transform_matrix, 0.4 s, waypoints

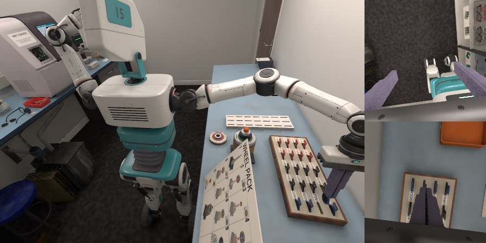R -208 -737 130, -20 2 -98, 4 100 1, 2. L 334 163 434, 0 0 -100, 0 -100 0, 128. Base. Camera -566 -377 700, 75 22 -62, 20 -97 -11
right matrix: -0.980 0.038 -0.195 -0.208 0.036 0.999 0.017 -0.737 0.196 0.009 -0.981 0.130; gripper: 0.002
left matrix: 1.000 0.000 0.000 0.334 0.000 -1.000 -0.002 0.163 0.000 0.002 -1.000 0.434; gripper: 0.128
base: 0.000 0.000 0.000

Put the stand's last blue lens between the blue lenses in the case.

right matrix: -0.978 0.012 -0.209 -0.215 0.012 1.000 0.001 -0.740 0.209 -0.002 -0.978 0.096; gripper: 0.000
left matrix: 1.000 0.000 0.000 0.335 0.000 -1.000 -0.001 0.163 0.000 0.001 -1.000 0.433
